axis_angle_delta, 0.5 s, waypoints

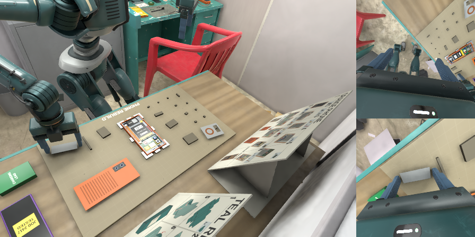R 159 -518 25, 0 0 -100, 81 58 0, 83. L 414 -48 273, 0 0 -100, 0 -100 0, 110. Base. Camera 543 -834 614, -9 69 -72, 96 25 12

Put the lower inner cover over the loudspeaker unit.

right position: -0.1 0.0 0.0; rotation: -0.10 -0.02 1.00 0.5; gripper: 7.7
left position: 0.0 0.0 0.0
base: -0.1 0.0 0.0
